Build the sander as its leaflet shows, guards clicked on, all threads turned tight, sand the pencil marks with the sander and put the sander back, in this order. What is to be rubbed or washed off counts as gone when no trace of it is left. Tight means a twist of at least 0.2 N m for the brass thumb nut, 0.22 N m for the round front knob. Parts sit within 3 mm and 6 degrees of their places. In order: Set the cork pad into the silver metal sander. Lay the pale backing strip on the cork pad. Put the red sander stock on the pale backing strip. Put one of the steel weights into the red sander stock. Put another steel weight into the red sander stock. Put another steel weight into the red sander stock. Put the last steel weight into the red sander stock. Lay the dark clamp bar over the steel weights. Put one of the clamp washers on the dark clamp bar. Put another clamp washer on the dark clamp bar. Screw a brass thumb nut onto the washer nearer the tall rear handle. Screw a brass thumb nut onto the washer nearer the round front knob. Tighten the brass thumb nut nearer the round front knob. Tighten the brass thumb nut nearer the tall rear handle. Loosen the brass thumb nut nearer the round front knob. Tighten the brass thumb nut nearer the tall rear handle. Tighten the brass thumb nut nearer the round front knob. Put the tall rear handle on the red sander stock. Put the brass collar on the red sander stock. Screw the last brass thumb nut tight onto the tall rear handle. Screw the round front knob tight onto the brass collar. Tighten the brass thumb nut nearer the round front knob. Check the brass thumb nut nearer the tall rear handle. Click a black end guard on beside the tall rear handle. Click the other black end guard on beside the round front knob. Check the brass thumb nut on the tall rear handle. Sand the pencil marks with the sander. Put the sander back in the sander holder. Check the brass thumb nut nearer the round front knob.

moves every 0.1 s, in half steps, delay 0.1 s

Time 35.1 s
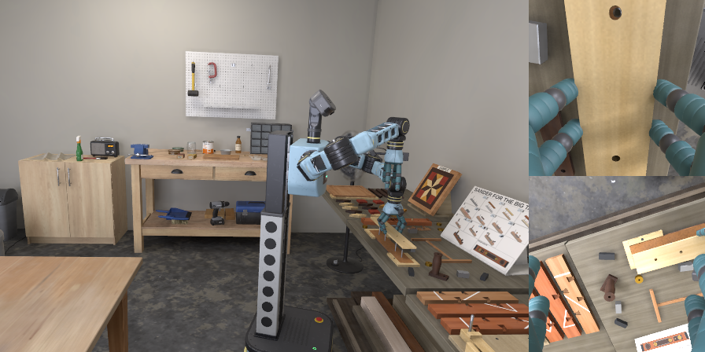C512 R628577601500600500523500597112t519434631i519566631m481566631r481434631e567544560 L653644654500600501400500493051t519533631i519465631m481466631r481533631e645581729

L499500502
L499504502
L499510502
L499512502
L498512500
L499512502
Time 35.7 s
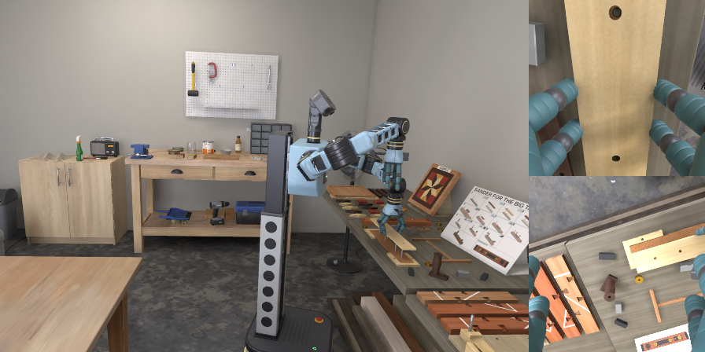C512 R628577601500600500523500597112t519434631i519566631m481566631r481434631e567544560 L653646654500600501400500494051t519533630i519465631m481466631r481533631e645581729

L499512502
L499512502
L499514502
L499514502
L499514502
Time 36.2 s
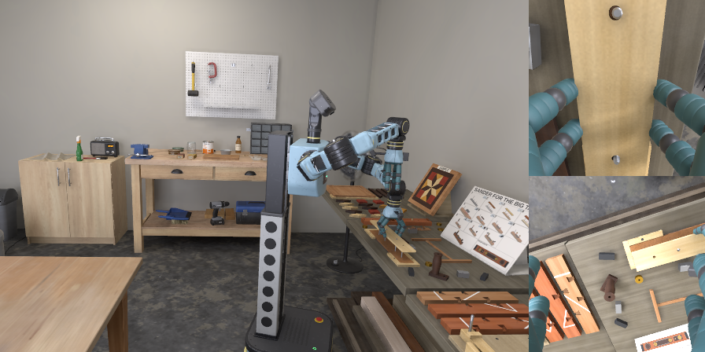C512 R628577601500600500523500597112t519434631i519566631m481566631r481434631e567544560 L653649654500600501400500494051t519533630i519465631m481466631r481533631e645583729

L499512502
L499512502
L499512502e499498496
L499512502
L499512502
